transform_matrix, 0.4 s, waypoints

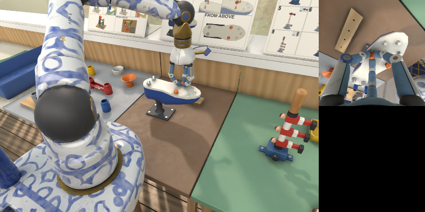R 514 -45 165, 1 1 -100, -100 -9 -1, 12, tips 0 -14 146, 12 7 147, -11 8 146. Base. Camera -114 -328 589, 67 42 -61, 49 -87 -7
matrix: 0.093 -0.996 0.011 0.514 -0.996 -0.092 0.010 -0.045 -0.009 -0.012 -1.000 0.165; gripper: 0.012; thumb: 0.000 -0.014 0.146; index: 0.012 0.007 0.147; middle: -0.011 0.008 0.146
base: 0.000 0.000 0.000

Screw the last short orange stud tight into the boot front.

matrix: 0.443 -0.897 0.007 0.514 -0.897 -0.442 0.012 -0.045 -0.008 -0.012 -1.000 0.168; gripper: 0.017; thumb: 0.000 -0.017 0.145; index: 0.014 0.009 0.146; middle: -0.014 0.009 0.146
